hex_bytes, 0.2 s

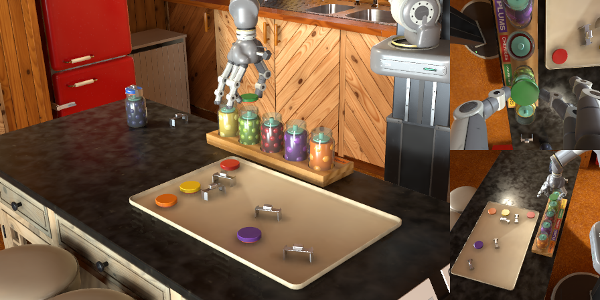R 44 626 1962, 0 100 0, -81 0 -58, 53, tips 0 -39 176, 30 95 176, 0 37 177, -30 95 176. Base. Camera 816, -2 38 92, 100 5 0

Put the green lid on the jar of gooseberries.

7C57C9867800800800C0E800800800800800800800800800800800800800800800
